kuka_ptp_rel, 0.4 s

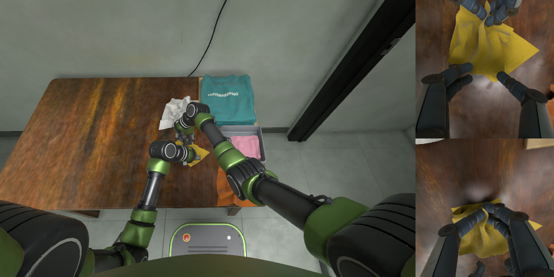R joints -28 30 56 38 -72 112, 563 107 20, -6 -1 -100, 0 -100 1, 0, tips 0 -8 146, 12 5 147, -12 5 147. L joints -12 -10 112 32 -80 97, 453 98 52, 28 7 -96, 1 -100 -7, 40, tips 0 29 145, 12 -28 147, -12 -28 147. Torso joints 621. Base. Head 0 60. Camera 99 1 859, 50 0 -87, 0 -100 0

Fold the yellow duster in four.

R: PTP_REL {A1 1.24, A2 4.22, A3 -4.81, A4 1.84, A5 -4.17, A6 1.57}
L: PTP_REL {A1 1.31, A2 3.66, A3 -4.16, A4 0.93, A5 -3.28, A6 0.81}
L: GRIP(40.4)
